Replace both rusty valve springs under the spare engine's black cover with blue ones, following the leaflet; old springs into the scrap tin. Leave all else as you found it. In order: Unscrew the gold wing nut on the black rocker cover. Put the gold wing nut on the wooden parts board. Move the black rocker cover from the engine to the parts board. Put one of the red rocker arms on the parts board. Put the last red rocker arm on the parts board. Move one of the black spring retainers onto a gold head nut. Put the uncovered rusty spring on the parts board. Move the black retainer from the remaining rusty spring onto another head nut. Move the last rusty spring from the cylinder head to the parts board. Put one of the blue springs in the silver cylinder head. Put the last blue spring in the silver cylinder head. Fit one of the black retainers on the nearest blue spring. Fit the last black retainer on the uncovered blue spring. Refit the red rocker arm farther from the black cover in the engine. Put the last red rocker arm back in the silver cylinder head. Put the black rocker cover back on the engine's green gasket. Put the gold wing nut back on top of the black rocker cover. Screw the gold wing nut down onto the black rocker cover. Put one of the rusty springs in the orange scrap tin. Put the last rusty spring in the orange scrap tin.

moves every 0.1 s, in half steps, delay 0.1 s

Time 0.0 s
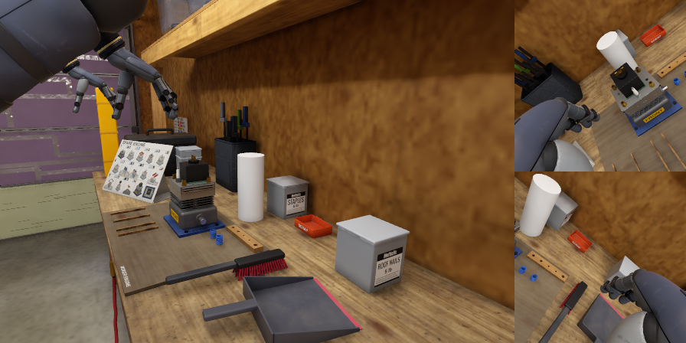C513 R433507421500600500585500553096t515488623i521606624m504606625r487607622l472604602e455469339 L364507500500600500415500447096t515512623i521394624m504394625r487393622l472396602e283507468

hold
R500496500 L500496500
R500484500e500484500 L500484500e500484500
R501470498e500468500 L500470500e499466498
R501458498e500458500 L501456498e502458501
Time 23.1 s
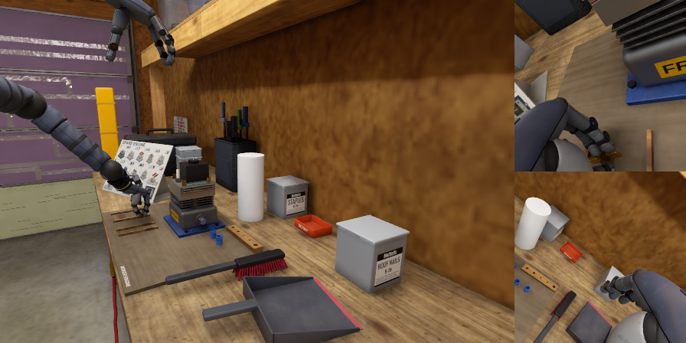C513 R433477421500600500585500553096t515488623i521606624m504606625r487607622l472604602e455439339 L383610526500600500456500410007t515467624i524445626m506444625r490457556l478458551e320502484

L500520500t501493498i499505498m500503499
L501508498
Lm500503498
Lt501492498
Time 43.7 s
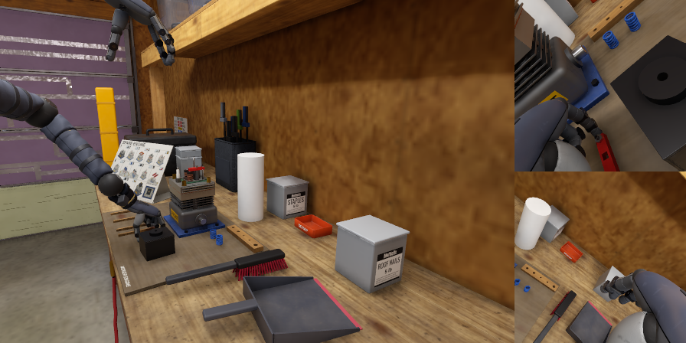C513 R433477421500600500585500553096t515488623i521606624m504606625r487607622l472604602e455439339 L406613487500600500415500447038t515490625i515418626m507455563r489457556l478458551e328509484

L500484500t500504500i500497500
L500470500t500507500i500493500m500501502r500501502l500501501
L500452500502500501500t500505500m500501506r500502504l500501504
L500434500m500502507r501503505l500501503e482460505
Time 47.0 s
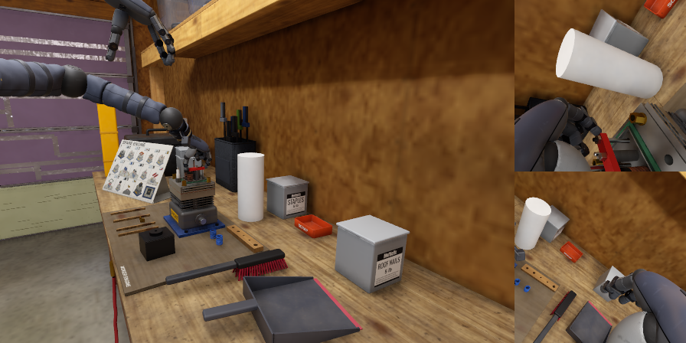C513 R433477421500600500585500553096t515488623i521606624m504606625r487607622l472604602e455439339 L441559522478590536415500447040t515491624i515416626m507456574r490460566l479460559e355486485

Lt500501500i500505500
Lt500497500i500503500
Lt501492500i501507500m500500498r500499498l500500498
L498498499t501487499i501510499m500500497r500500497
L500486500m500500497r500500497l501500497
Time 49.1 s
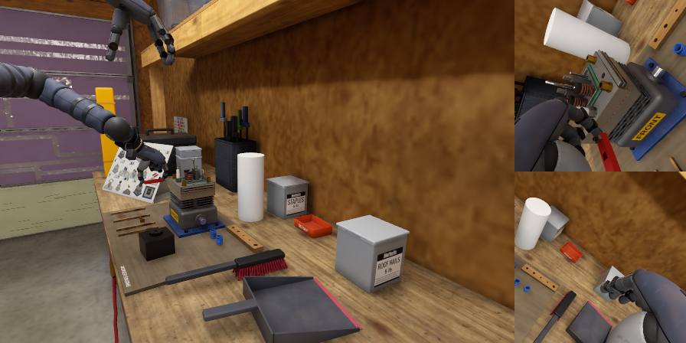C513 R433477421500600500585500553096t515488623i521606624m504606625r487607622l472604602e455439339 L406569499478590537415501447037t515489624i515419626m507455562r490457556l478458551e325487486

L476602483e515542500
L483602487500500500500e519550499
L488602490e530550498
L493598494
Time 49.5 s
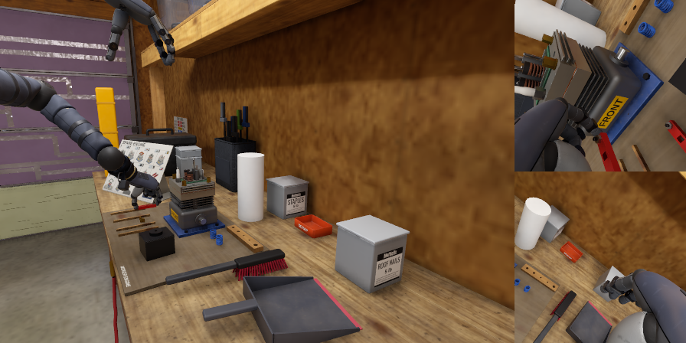C513 R433477421500600500585500553096t515488623i521606624m504606625r487607622l472604602e455439339 L401591496478591536415500448037t515489624i515419626m507455562r490457556l478458551e328496486

L497590497
L499572498
L501552498
L500536500
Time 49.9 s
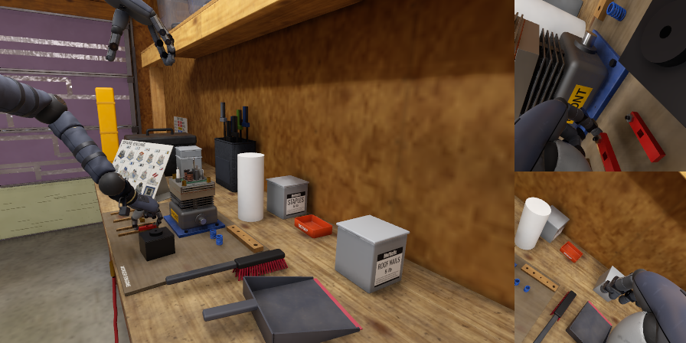C513 R433477421500600500585500553096t515488623i521606624m504606625r487607622l472604602e455439339 L400609495478591536415500448037t515489624i515419626m507455562r490457556l478458551e335506485

L498528499e518512497
Le511506499
hold
L500500500
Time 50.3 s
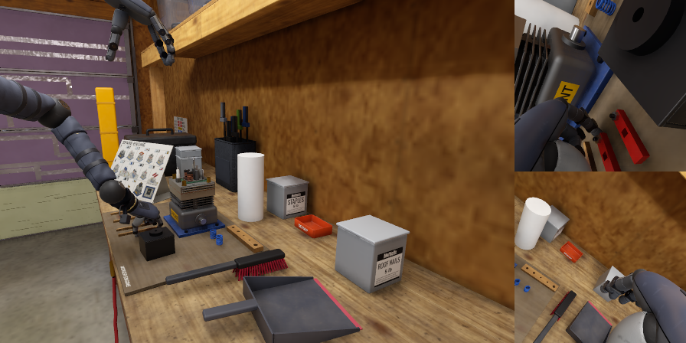C513 R433477421500600500585500553096t515488623i521606624m504606625r487607622l472604602e455439339 L400613495478591536415500448037t515489624i515419626m507455562r490457556l478458551e338509484

hold
Lt500491499i500509499
Lt500497500i500503500
L500498500t500501500i500499500
L500496500t500502500i500498500
L500494500t500503500i500497500
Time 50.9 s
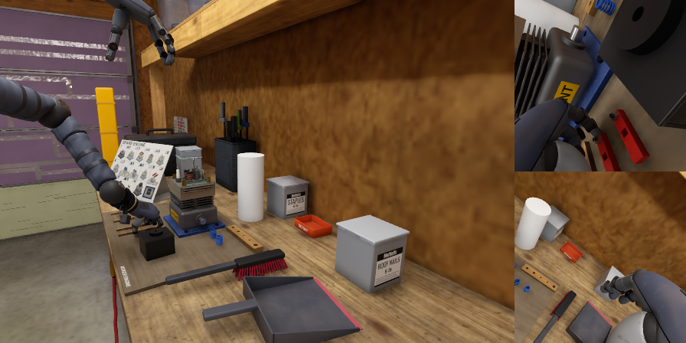C513 R433477421500600500585500553096t515488623i521606624m504606625r487607622l472604602e455439339 L400613495478591536415500448039t515490624i515418626m507455562r490457556l478458551e338510484

L500486500t500504500i500496500
L500476500t500506500i500494500m500501505r500502504l501502502
L500468500500498500500t500504500i500495500m500502507l501503503
L500462500m500501508r500502507l500501504
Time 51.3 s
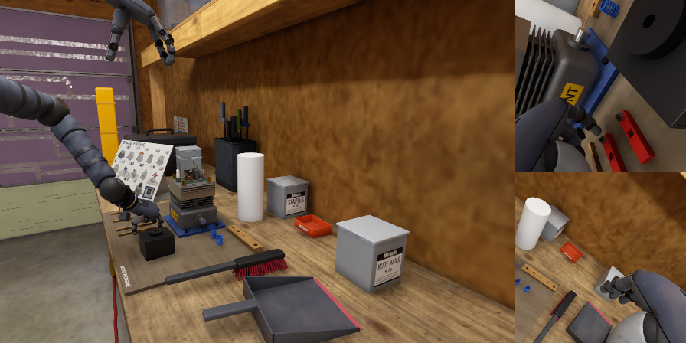C513 R433477421500600500585500553096t515488623i521606624m504606625r487607622l472604602e455439339 L400610496478591536415500448045t515494624i515413626m507455563r490458556l478459551e337508485

L500464500501496498500m500500506r500500504l500501503
L500470500m500500505r500500502
L500484500498498499500r500500502l500500502
L500494500
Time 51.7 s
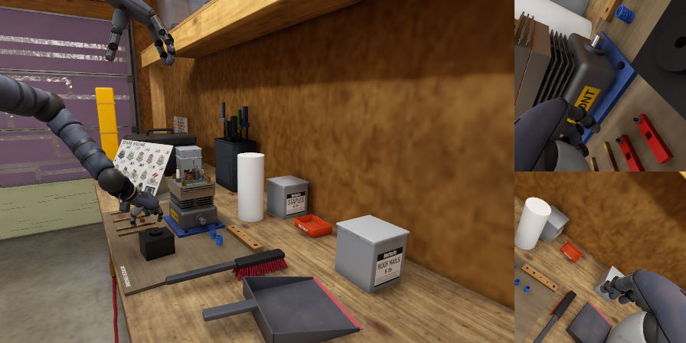C513 R433477421500600500585500553096t515488623i521606624m504606625r487607622l472604602e455439339 L400603495478591536416501446048t515497624i515410626m507457573r490459562l478461556e333505486

L500500500500500500500r500500502l501500502
Lr500500502l501500502
hold
Lt500502500i501497500m499500504
Lt500506500i504492500m499498521
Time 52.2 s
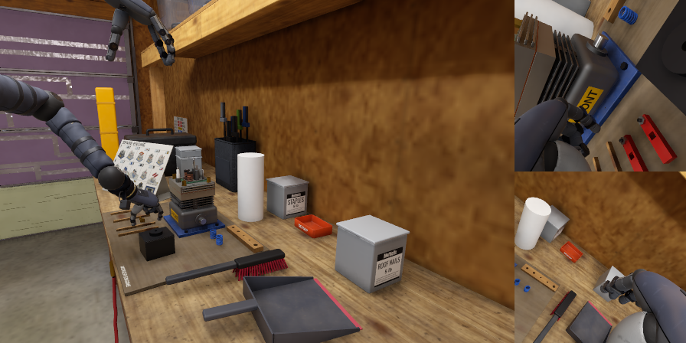C513 R433477421500600500585500553096t515488623i521606624m504606625r487607622l472604602e455439339 L400603496478591535416501446048t515497624i515410626m506457574r490459565l479461559e333504486

Lt500512500i506490500m498476542
Lt500513499i506491500m500445544
Li505492498m501447526l500500501
Lt500504499m502463507
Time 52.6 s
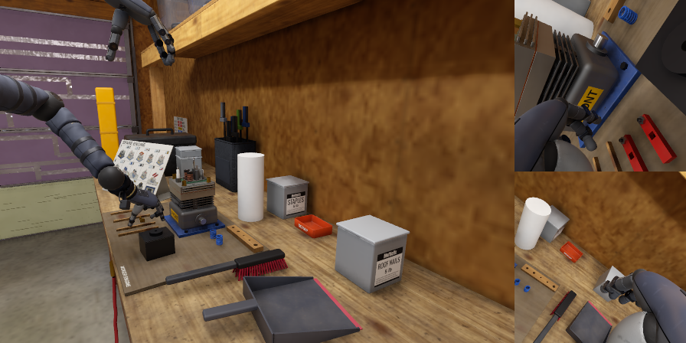C513 R433477421500600500585500553096t515488623i521606624m504606625r487607622l472604602e455439339 L400603496478591535416501446086t515510624i522397625m505420624r490459566l479461559e333504486

Lm501484500
hold
L501496498t500496501i500502500m500505500
L500480500t500488502i500510500m500511500e499486502
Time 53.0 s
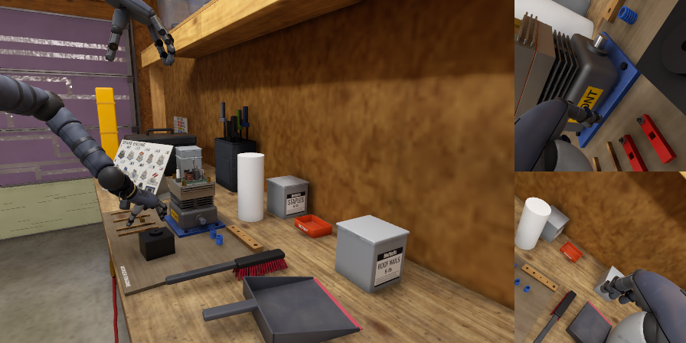C513 R433477421500600500585500553096t515488623i521606624m504606625r487607622l472604602e455439339 L400603496478591535416501446096t515512623i523398626m506395626r490459566l479461560e333504486

L500458500500498500500t500486501m500511500
L502432501499494498500t500488500m500511499
L503412503497490495500t500490500i501507499m500512500
L505398505497488495500t500488500i500510500m500512500
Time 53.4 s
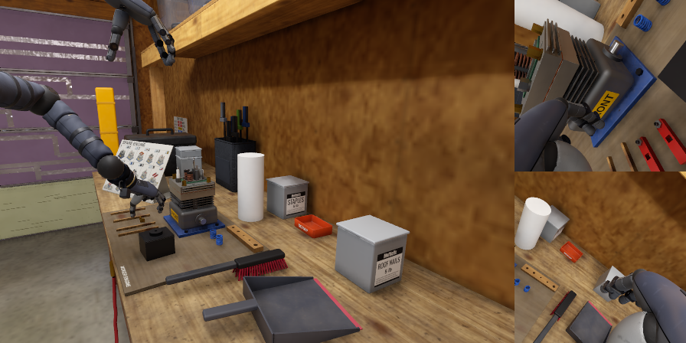C513 R433477421500600500585500553096t515488623i521606624m504606625r487607622l472604602e455439339 L400592496478591534418501443072t515496624i523409626m506410625r490459566l479461560e330500486

L508392508497486495500t500488500i500511500m500512500e471456500
L513390514495482495500t500490500i500512500m500512500e475460499
L519390520496478493500t500491500i500511500m500512500e484468500
L527396530494474490500t500491500m500505500e499474502
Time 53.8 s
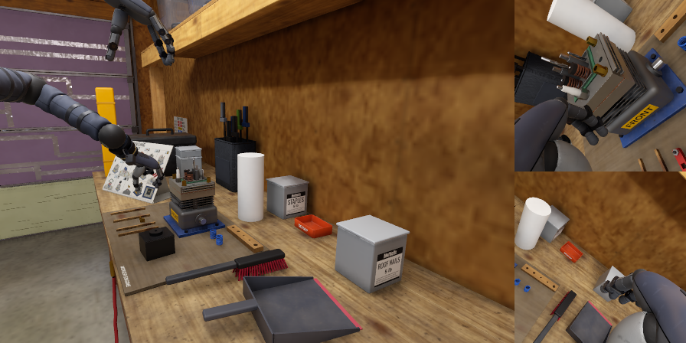C513 R433477421500600500585500553096t515488623i521606624m504606625r487607622l472604602e455439339 L402568498479593529425503434043t515483625i524424626m506426625r490459566l479461560e323491486

L536404537492470490500t500497500i500506500m500504500e516474502
L542424543493466488500t500496500e534480505
L547446548493466488500t500497499i500503499m500503499e542482505
L548470551493466488500t501492498i500504499m500504499r500500498l500500498
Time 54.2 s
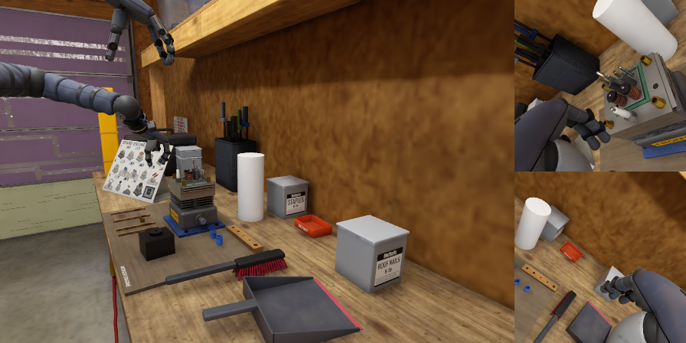C513 R433477421500600500585500553096t515488623i521606624m504606625r487607622l472604602e455439339 L410550506482596519443505418030t515477625i524431626m506431625r490459566l479461560e325486486

L548488551494464486500t500499500i500501500m501500500r500500501l501500500
L546504550494464486500i500499501m500499501
L545514548494466486500r500500501l500500501
L542522545494466486500i500499500m500499500
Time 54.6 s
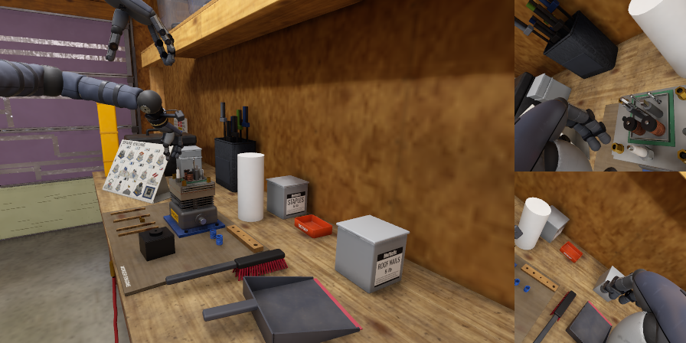C513 R433477421500600500585500553096t515488623i521606624m504606625r487607622l472604602e455439339 L421548516488599509467505406027t515474624i524432626m506432625r490459566l479461559e337485487

L538526542494464486500
L530526533495466486500
L522522525495470488500e539508494
L511514513496478491500
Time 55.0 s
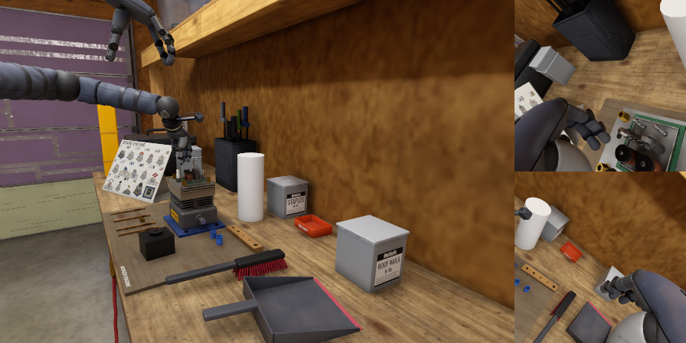C513 R433477421500600500585500553096t515488623i521606624m504606625r487607622l472604602e455439339 L429554524496600502492501400028t515475625i524432625m506432625r490459566l478461560e349489486

L505504505498486493500
L499502502
L499500502500498500500
hold
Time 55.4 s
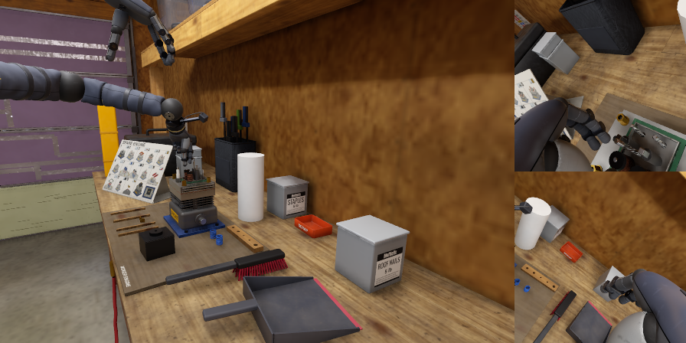C513 R433477421500600500585500553096t515488623i521606624m504606625r487607622l472604602e455439339 L430555526500600500501500400028t515475625i524432625m507432625r490459566l478461560e352489486

hold
L501516496
L502532494
L501538496
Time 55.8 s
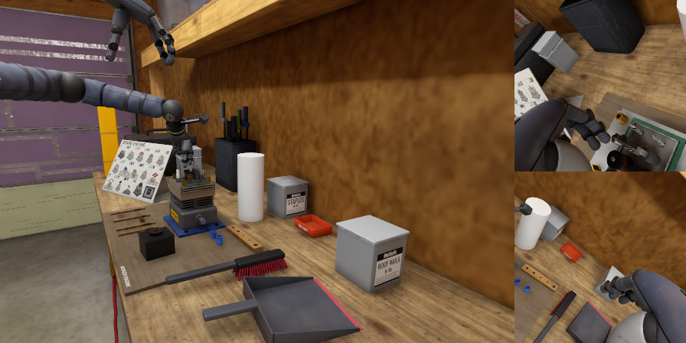C513 R433477421500600500585500553096t515488623i521606624m504606625r487607622l472604602e455439339 L430558525500600500501500400028t515475625i524432625m507432625r490459566l478461560e353490485

L500534500
L500522500
hold
hold
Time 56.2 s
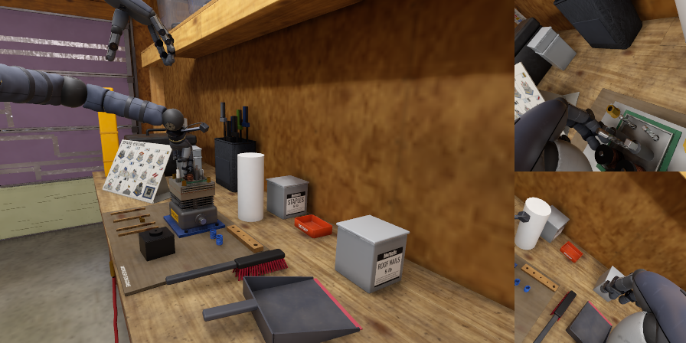C513 R433477421500600500585500553096t515488623i521606624m504606625r487607622l472604602e455439339 L430564525500600500501500400028t514475624i524432625m507432625r490459566l478461560e354493485

hold
Lt501500500
hold
Lt501495500i500504500m500504500
Li500505500m500505500
Lt500495500i500505500m500505500
Lt500495500i500506500m499500500
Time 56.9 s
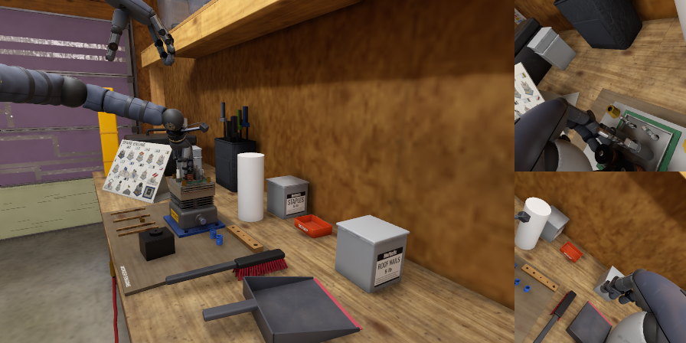C513 R433477421500600500585500553096t515488623i521606624m504606625r487607622l472604602e455439339 L430563525500600500501500400021t515471624i524435626m507435625r490459566l478461560e354493485

Lt500496500i500501500m500499500
Lt500498500
Lt502487495i499508497m500508497r500500499l500500499
Lt503474489i498516494m499515494r500500497l501500497
Lt503473488i497517494m499516494
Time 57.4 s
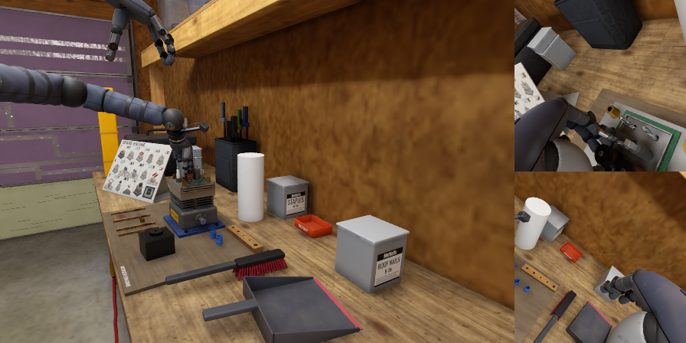C513 R433477421500600500585500553096t515488623i521606624m504606625r487607622l472604602e455439339 L430564525500600500501500400014t515466624i524438625m506436625r490459565l479461558e354493485

L500496500t502476490i497515495m500513495r500500497l501499497
L501494498t503473488i497516494m500514494r500500497
L501492498t502476490i497514495m500512495r500500497l500500498
L501488498t502474489i497515494m499513494r500500497l500500498
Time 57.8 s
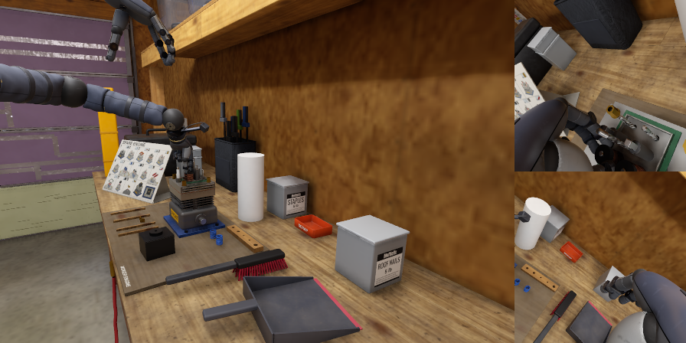C513 R433477421500600500585500553096t515488623i521606624m504606625r487607622l472604602e455439339 L430563525499600500501500400013t516465624i524439625m506437625r490459561l479460555e354493485

L501486498t503471486i497517493m499515493l500500498
L501482498502500499500t503467484i497519493m500516492r500499497l500499498
L501468498t504466483i496519492m500517492l500499498
L497462497m500516492l500499498
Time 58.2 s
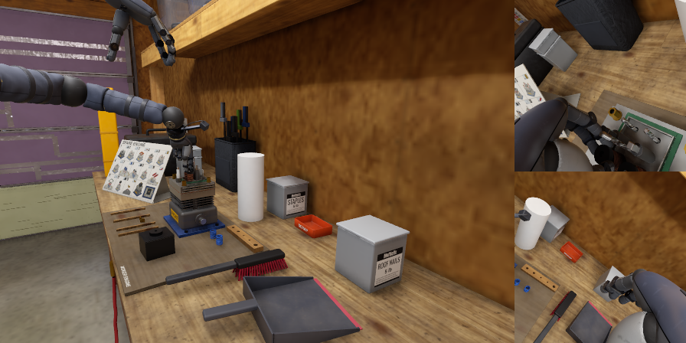C513 R433477421500600500585500553096t515488623i521606624m504606625r487607622l472604602e455439339 L431560525500600501501501400012t514465624i524439625m506438625r490459558l479459552e353492485

L487470503t505469485i497517493m499515493r499499498
L475482510t504476490i498514495m500511495l500499499
L453502514r500499499e459492507
L435520517t504477490r500499499e444496507
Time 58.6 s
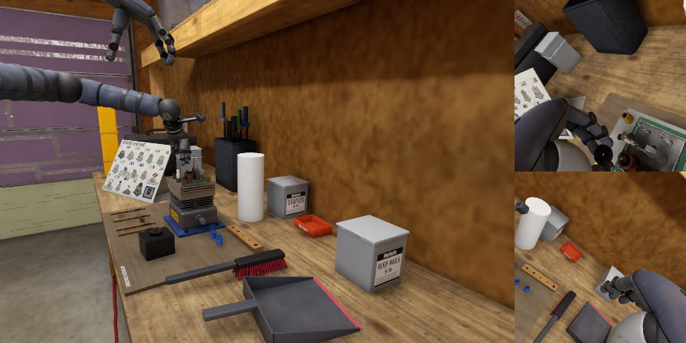C513 R433477421500600500585500553096t515488623i521606624m504606625r487607622l472604602e455439339 L427555526500600501501501400012t514465623i524439625m505438625r490458556l478458551e350490486

L444534514
L467542507
L489540503
L500536500
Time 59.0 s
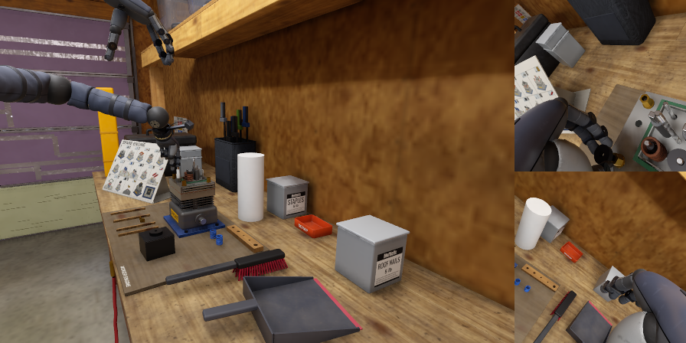C513 R433477421500600500585500553096t515488623i521606624m504606625r487607622l472604602e454439339 L417563529500600501501501400012t514465623i524439625m505437625r490457556l478458551e341491487

L502520499
hold
hold
L498500499
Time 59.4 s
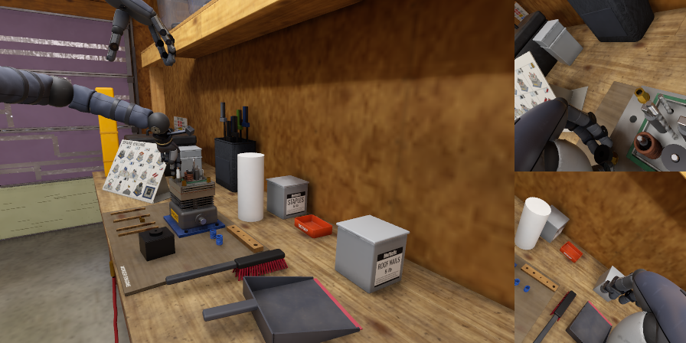C513 R433477421500600500585500553096t515488623i521606624m504606625r487607622l472604602e454439339 L417566529500600501501501400012t514465623i524439625m505437625r490457556l478458551e342493487

Lt503482493i498511496m500509496
Lt501494498i499504499m500503499
L502498499t500501500i500499500m500499500
L501496498t500502500i500498500m500498500
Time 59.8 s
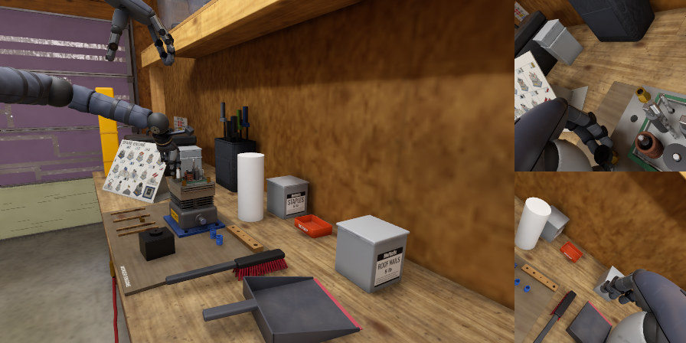C513 R433477421500600500585500553096t515488623i521606624m504606625r487607622l472604602e454439339 L417566529500600501501501400014t514467623i524439625m505437625r490457556l478458551e342493487

L500494500t500502500i500497500m500497500
L498484499t500503500i500496500m500496500
L500472500t501506500i499495500m501494500r500500503l500502504
L505462497m501497500r500501503l500501503
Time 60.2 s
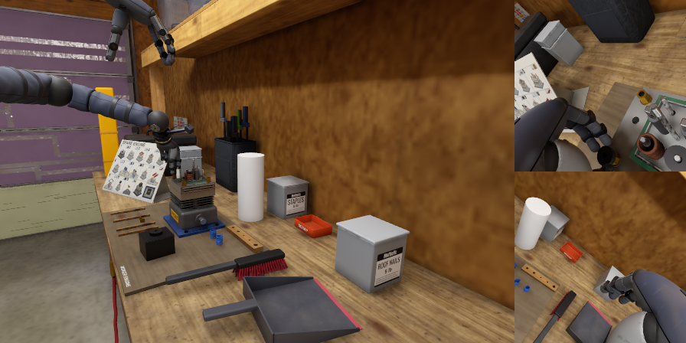C513 R433477421500600500585500553096t515488623i521606624m504606625r487607622l472604602e454439339 L417564529500600501501501400021t514470624i524434626m505433625r490457556l478458551e341493487

L514458495t501504501m501500500r500502507l501502505
L531466492r500501503l500500503
L549480489r500500502l500500503
L556500486r500500502l500500502e552496493
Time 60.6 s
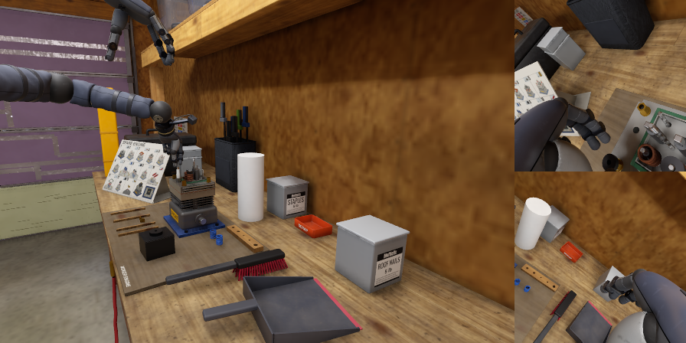C513 R433477421500600500585500553096t515488623i521606624m504606625r487607622l472604602e454439339 L421557528500600500501500400029t515475624i523431626m506431625r490459562l478460556e343490487

L551518487r500500503
L532530490r500500502
L512534495r500500502l501500501
L500532500
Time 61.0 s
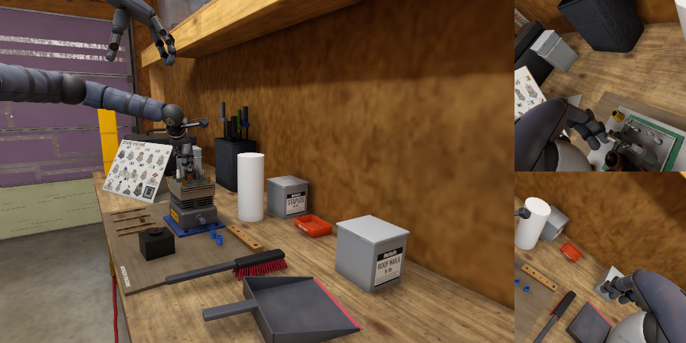C513 R434477421500600500585500553096t515488623i521606624m504606625r487607622l472604602e455439339 L430561525500600500501500400029t515475625i523431626m506432625r490459564l478460558e353491485

L498526499
L500516500t501500500r500501501l500501501
hold
hold
